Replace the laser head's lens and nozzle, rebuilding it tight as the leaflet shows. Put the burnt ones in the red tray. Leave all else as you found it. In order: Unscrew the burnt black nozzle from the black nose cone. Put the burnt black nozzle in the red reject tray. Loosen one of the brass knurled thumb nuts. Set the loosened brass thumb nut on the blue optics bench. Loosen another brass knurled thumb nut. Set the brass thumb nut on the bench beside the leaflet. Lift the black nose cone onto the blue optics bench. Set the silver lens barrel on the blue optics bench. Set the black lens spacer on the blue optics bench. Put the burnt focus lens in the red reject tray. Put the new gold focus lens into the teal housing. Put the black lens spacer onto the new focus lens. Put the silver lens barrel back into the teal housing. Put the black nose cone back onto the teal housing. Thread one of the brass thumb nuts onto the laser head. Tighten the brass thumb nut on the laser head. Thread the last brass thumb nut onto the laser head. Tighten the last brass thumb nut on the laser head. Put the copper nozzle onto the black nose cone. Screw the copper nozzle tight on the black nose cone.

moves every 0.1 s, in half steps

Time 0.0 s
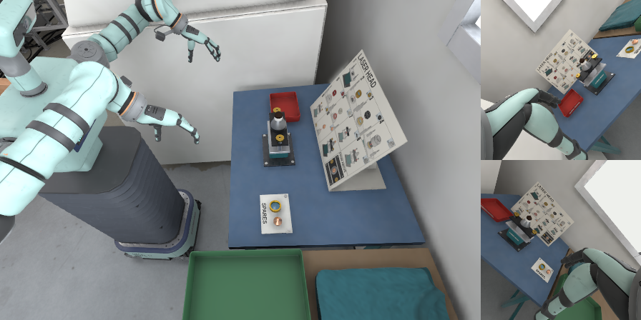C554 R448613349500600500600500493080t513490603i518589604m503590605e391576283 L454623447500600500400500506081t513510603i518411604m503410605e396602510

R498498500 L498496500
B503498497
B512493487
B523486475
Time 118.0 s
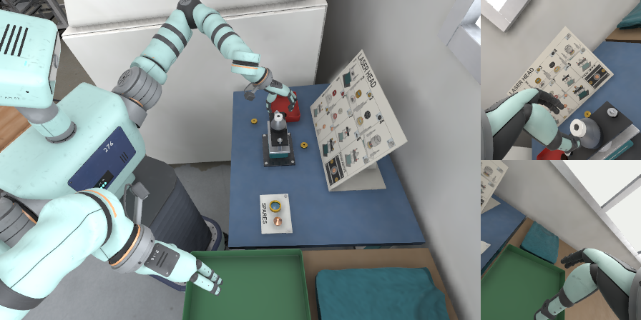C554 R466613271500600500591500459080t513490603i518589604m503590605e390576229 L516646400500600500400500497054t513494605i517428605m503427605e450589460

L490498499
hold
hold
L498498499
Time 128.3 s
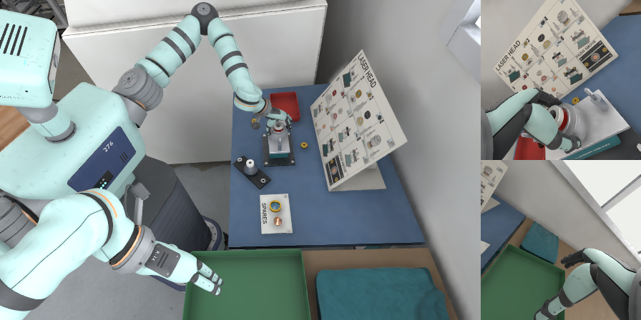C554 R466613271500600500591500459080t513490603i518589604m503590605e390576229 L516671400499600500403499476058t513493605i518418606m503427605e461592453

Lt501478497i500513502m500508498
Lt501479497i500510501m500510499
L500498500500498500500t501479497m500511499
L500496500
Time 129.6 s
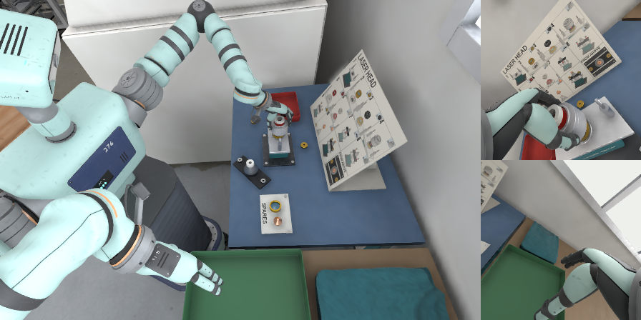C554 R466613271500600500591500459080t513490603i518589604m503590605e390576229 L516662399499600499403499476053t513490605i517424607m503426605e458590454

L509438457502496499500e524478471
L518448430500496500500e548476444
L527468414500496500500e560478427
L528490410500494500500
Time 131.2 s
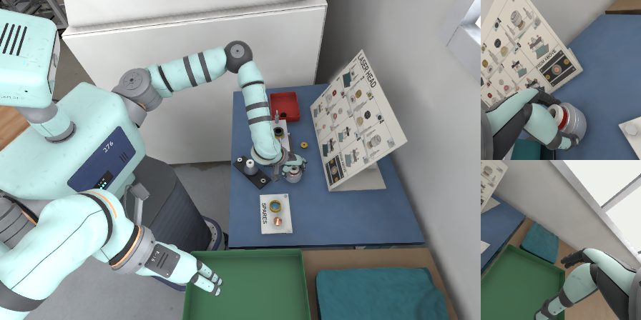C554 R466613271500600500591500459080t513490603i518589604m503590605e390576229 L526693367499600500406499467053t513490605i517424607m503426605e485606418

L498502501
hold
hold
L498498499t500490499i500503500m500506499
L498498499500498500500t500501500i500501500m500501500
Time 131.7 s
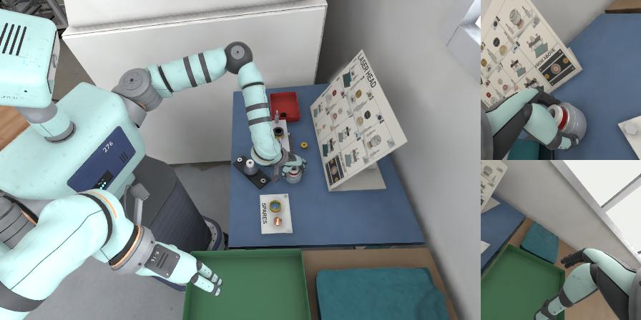C554 R466613271500600500591500459080t513490603i518589604m503590605e390576229 L526694367500600500406500467054t512491605i517424607m503425605e485606418

Li500499500m500499500
L498496499t500501500i500498500m500499500
L498494499500498500500t500501500i500498500m500498500
L498492501t500502500i500498500m500497500
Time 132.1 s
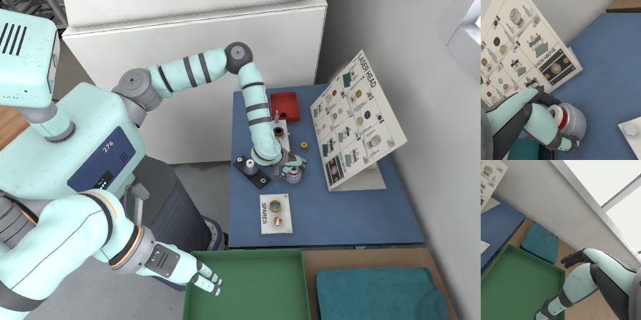C554 R466613271500600500591500459080t513490603i518589604m503590605e390576229 L526694367499600500406499466058t512493605i518421607m503423605e485606417

L498476501t500509500i500495499m500496500
L498456501i500493498
L498440501i500493498
L497428503
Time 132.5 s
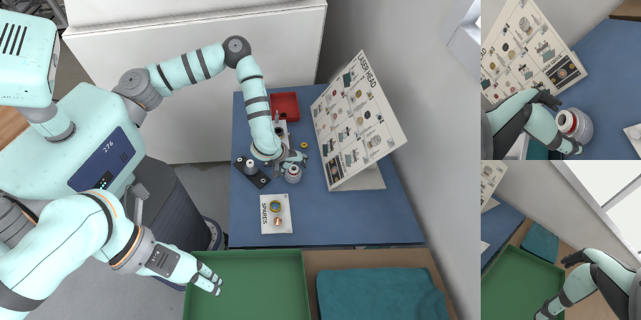C554 R466613271500600500591500459080t513490603i518589604m503590605e390576229 L526686367499600500406499466071t512501605i518415606m503420605e484601420

L493416519500502500500i500498499
L486406536500504500500i500501500
L480404551502506501500i500502500
L477412562502506501500i500503500
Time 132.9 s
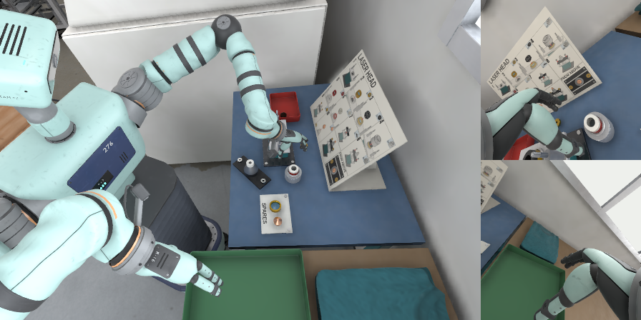C554 R466613271500600500591500459080t513490603i518589604m503590605e390576229 L524666374500600500405500468072t512502605i518415605m503420605e477590431

L475434570500506500500i500503500
L474462574500506500500i500504500
L474498576501506502500
L475524572501506502500
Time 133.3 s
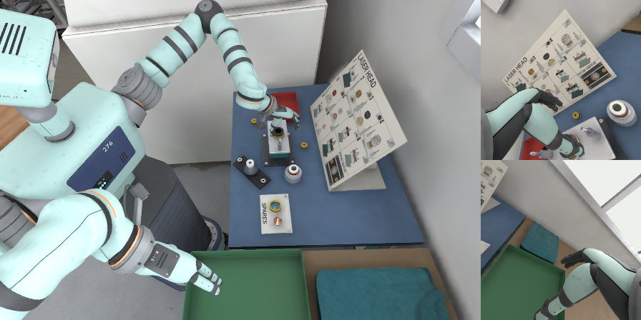C554 R466613271500600500591500459080t513490603i518589604m503590605e390576229 L518658390500600500404500473070t512502605i518419605m503420605e465588447

L481528555
L486518536500502500500
L491510520
L493506511
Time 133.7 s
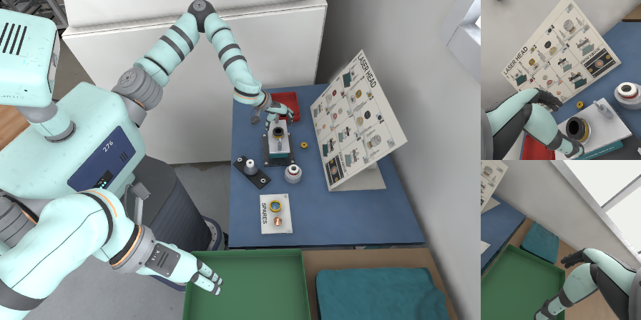C554 R466613271500600500591500459080t513490603i518589604m503590605e390576229 L516664399500600500403500475070t512502605i518420605m503420605e459590454

hold
L498498501
L498498501
hold
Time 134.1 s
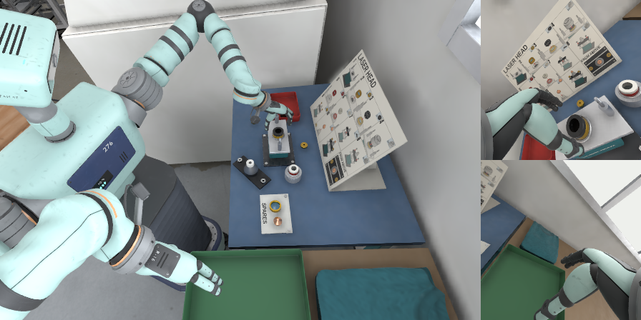C554 R466613271500600500591500459080t513490603i518589604m503590605e390576229 L515664400500600500403499475070t512502605i518420605m503420605e458590454

hold
hold
L499502498500502500500t500495500i500506500m500505500
L499506498
L498510499500502500500i500505500m500505500
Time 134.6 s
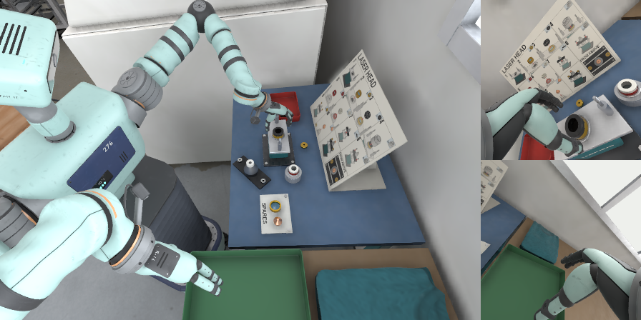C554 R466613271500600500591500459080t513490603i518589604m503590605e390576229 L515665400499600500403499476062t512498605i518424605m503423605e459591454

L498512499t500496500i500505500m500505500
L498514499501502498500t500496500i500506500m500505500
L498514499t500496500i500505500m500505500
L498512499500502500500t500496500i500505500m500505500
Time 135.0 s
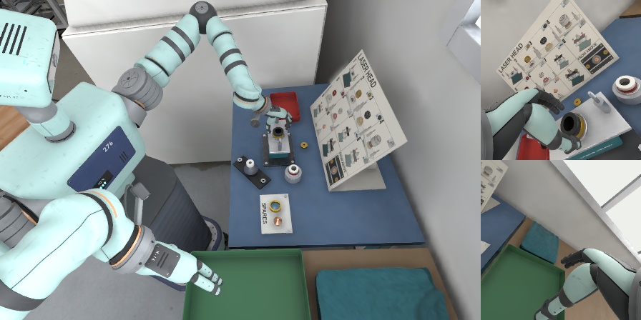C554 R466613271500600500591500459080t513490603i518589604m503590605e390576229 L516669400500600500403500477052t512494605i517430605m503429605e460591453

L498510499t500496500i500505500m500505500
L498506499t500496500i500505500m500505500
L498504499t500496500i500505500m500505500
Lt500496500i500505500m500505500
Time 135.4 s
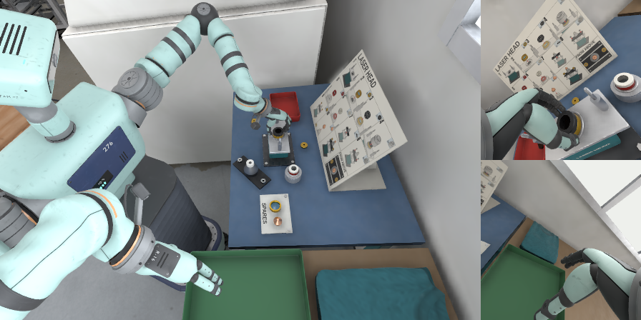C554 R466613271500600500591500459080t513490603i518589604m503590605e390576229 L516672400500600500403500478042t512490605i517436605m503435605e461592453

L498498501500498500500t500496500i500505500m500505500
Lt500495500i501500500m500505500
L496496499t501500500i500501500m501500500
L496496499500498500500t500494499i500505499m500501499
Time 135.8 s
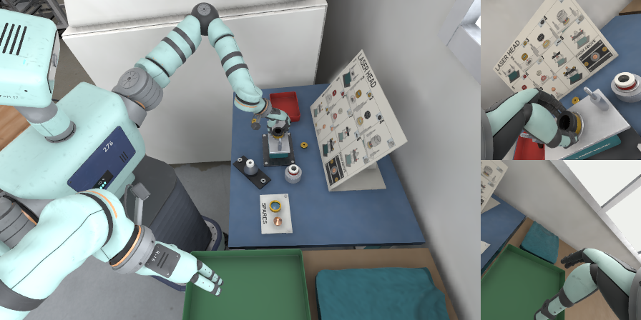C554 R466613271500600500591500459080t513490603i518589604m503590605e390576229 L516672400499600500403499477037t513487605i518438605m503438606e461592453

Lt501489498i499509498m500503498
Lm500504499
Lt501489498i500509498m500505499
L496490499501498498500t500489498
